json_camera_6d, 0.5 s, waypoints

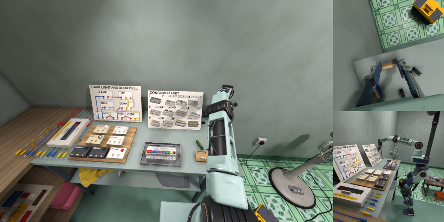R 440 70 931, 12 76 65, -5 65 -76, 46. Base. Camera 696, 0 -76 -65
{"arm": {"position": [0.440, 0.070, 0.931], "rotation": [0.992, -0.053, -0.117, -0.054, 0.653, -0.755], "gripper": 0.046}, "base": [0.000, 0.000, 0.000]}

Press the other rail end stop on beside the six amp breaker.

{"arm": {"position": [0.441, 0.067, 0.929], "rotation": [0.992, -0.052, -0.117, -0.055, 0.653, -0.755], "gripper": 0.032}, "base": [0.000, 0.000, 0.000]}
